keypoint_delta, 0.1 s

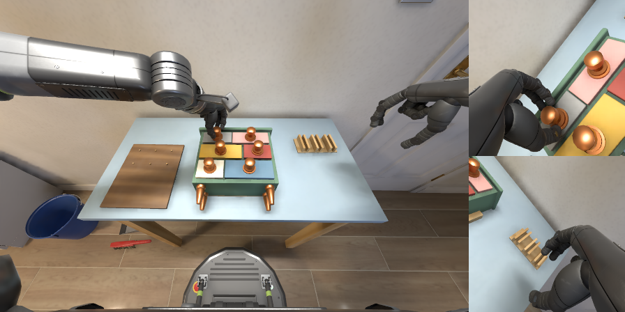R 344 239 248, 0 100 0, -33 0 94, 55, tips 15 12 125, 24 81 125, 6 82 125, -10 40 66, -22 39 59. L -55 334 353, 0 100 -1, -37 -1 -93, 30, tips 15 -24 125, 24 -69 125, 6 -69 125, -10 -41 66, -21 -39 59. Base. Head 0 46. Camera 469, 0 80 60, 100 0 0

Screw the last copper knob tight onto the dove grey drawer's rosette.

R500500501501500495498500503t500499500i500500500m500500500r500500500l500501500 L499499502525500501478500499t500500500i500500500m500501500r500500500l500500499 B500500500
